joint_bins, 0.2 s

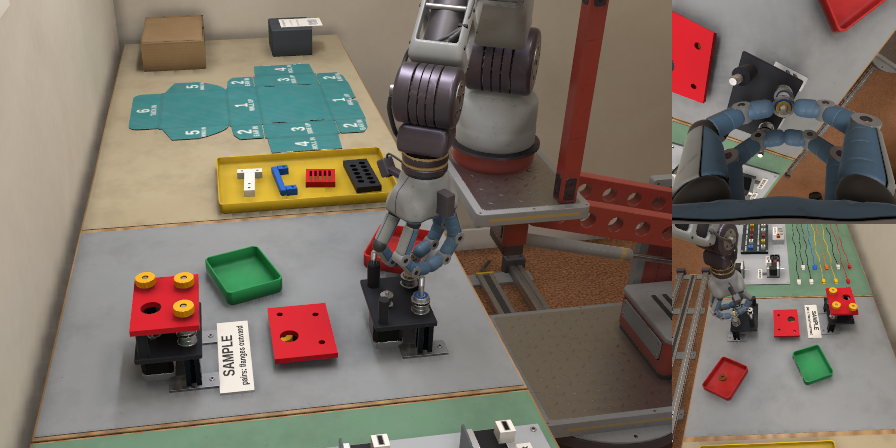R joints -60 30 102 0 49 -147, 579 479 896, 0 -1 -100, -89 -45 1, 18, tips 19 -17 131, 18 17 131, -18 6 130, -18 -6 129. Torso joints 342. Camera 839 1392 1502, -14 -86 -50, -99 16 0

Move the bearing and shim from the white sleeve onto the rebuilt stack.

128 125 126 128 132 128 7 128 128 128 128 128 128 128 128 128 128 128 128 128
